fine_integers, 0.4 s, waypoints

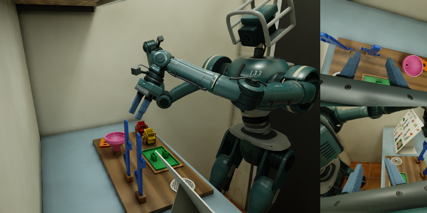R 332 -228 396, 0 91 -41, 99 5 13, 46. L 618 -61 292, 51 -8 -85, -14 -99 1, 54. Base. Camera 995 648 588, -53 -78 -32, -83 56 0
33165,-22827,39599,-14306,-16345,-10584,4634,61849,-6080,29189,29739,-2074,8325,5384,0,0,0

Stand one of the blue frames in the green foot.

33154,-22805,39613,-14280,-16322,-10597,4634,63886,-6863,26096,29882,-1897,8313,5384,-11,-10,-1
